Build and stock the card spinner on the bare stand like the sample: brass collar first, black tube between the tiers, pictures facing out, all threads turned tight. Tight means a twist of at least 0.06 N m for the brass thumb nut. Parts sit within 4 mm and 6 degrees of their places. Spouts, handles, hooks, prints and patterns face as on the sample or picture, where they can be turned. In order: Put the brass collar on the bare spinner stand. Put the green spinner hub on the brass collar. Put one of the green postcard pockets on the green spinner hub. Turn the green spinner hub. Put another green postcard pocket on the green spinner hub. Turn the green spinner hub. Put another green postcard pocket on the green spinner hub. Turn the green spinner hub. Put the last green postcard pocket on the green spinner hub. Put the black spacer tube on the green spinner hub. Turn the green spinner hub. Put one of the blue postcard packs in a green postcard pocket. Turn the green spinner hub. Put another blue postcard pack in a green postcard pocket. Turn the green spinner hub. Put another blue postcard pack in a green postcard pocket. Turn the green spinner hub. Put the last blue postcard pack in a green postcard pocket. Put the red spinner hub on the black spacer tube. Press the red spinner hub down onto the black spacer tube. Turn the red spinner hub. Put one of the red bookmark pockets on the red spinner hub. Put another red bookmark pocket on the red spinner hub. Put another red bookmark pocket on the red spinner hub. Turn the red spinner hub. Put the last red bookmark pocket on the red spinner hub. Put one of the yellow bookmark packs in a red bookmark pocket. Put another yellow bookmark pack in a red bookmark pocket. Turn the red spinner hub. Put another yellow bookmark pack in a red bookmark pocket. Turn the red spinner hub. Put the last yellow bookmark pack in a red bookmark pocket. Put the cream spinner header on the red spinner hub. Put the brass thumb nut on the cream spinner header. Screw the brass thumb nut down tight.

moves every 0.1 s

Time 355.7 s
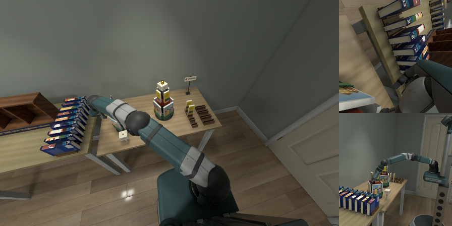C550 R379659383510582556405525479027t515518624i515575625m507544574e473590316 E491550

R507459486500501503500t500503500i500497500
R514450482499503504500t500504500i500496500
R526447481498505505500t500504500i500496500
R539454483498507506500t500505500i500496500
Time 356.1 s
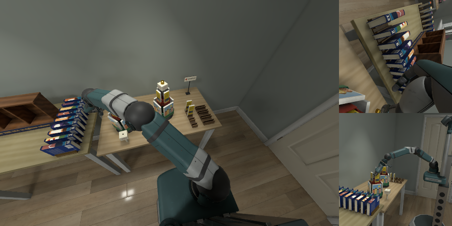C550 R384641377507583555403519483018t515524625i515569625m507544574e480569310 E491550

R552468489498510506500t500504499i500497499
R561484495498511506500t501509498i501491498m500500498
R565499500498512505500t500502500i500498500m499500500
R566508503498513505500t500505499i500495499m500500499
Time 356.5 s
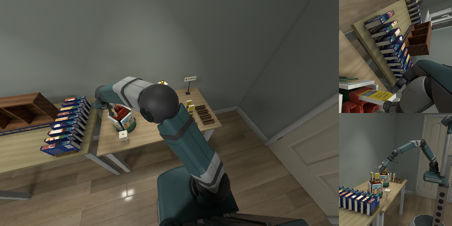C550 R408632374507585552401510497008t516531623i516563624m506544573e498548302 E491550

R565515505498513505500t499499500i499501500m500500501
R564519506499513505500t499496501i499503501m500500501
R563521507499513504500
R563521508499513504500t500497501
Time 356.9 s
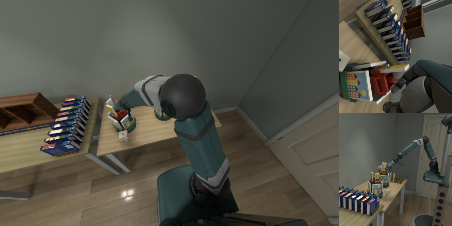C550 R434639375510587549401502516012t515528624i515566625m506543574e511540299 E491550

R563522508499514504500
R563522508499515504500
R564521509500515504500
R564520511500516505500
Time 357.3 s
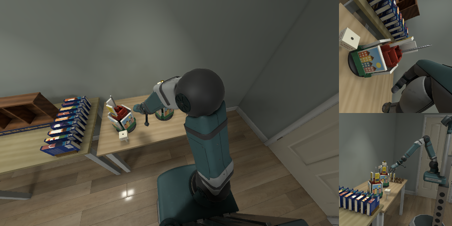C550 R460648378513588546407495536013t515527625i515567625m506543574e519538299 E491550

R564520512500517505500
R564519514501517505500
R564518517501518505500
R564517520501519505500
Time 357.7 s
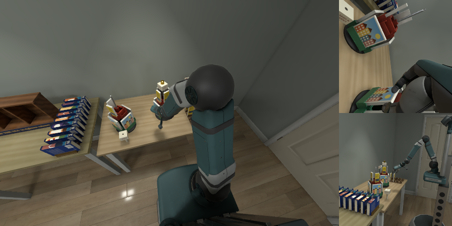C550 R486656383517589542419488558013t515527625i515567625m506543574e524538304 E491550

R563515525501519504500
R561514529502518504500
R560513533502518504500
R559512535502518504500
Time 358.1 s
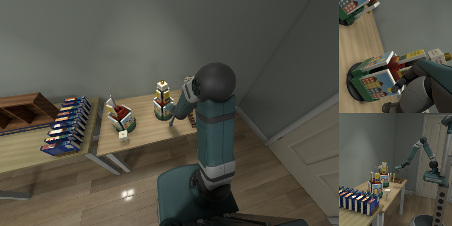C550 R510663394521590539439482577013t515527625i515567625m506543574e530542313 E491550

R558510538503517504500
R557510539503516503500
R556509540503514503500
R555508539502514503500
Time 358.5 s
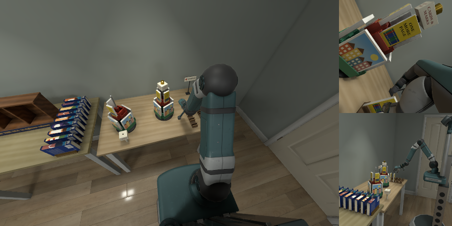C550 R533667410525590536459476588013t515527625i515567625m506543574e538548324 E491550

R549507535502512502500
R541505529502509502500
R530503521502506501500
R520502514501504500500
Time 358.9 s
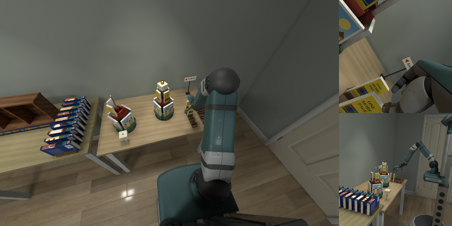C550 R549669422527590534472473592013t515527625i515567625m506543574e544554330 E491550

R511501507501502500500
hold
hold
hold
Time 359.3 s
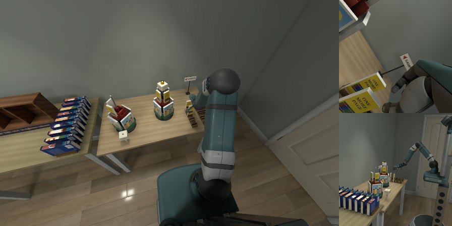C550 R552669424527590535474472592013t515527625i515567625m506543574e545555332 E491550

R497509503500499500500
R494517505
R494522505500499500500
R496522503500499499500
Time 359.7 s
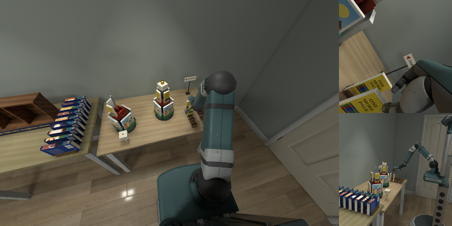C550 R550675425527590535473472592013t515527625i515567625m506543574e545559335 E491550

R498520501
R499516500
R499509500500500500500
hold
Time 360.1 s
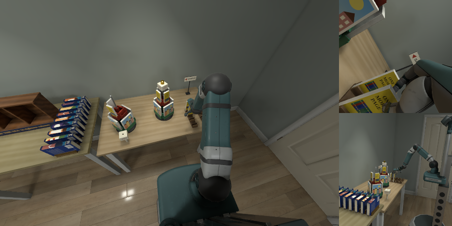C550 R550682425527590535472473592013t515527625i515567625m506543574e545564339 E491550

hold
hold
Rt500507500i500495500
hold
Rt500506500i501495500
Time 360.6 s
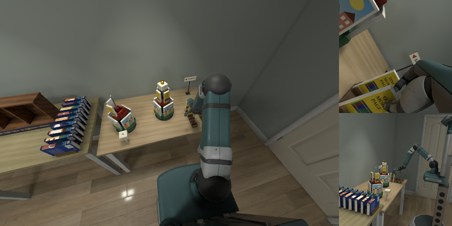C550 R550682425527590535472472592006t515532625i515562625m506543574e545564339 E491550

Rt500505500i501495500
Rt500505500i501495500
Rt500505500i500495500
Rt500506498i500495498
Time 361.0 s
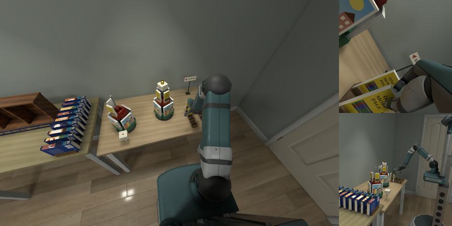C550 R550682425527590535472472592001t515535625i516560626m506543574e545564339 E491550

Rt501511496i502489496m500500497
Rt502516493i503484493
Ri503485494m500500497
R500493500t501516494i502484494m500500497
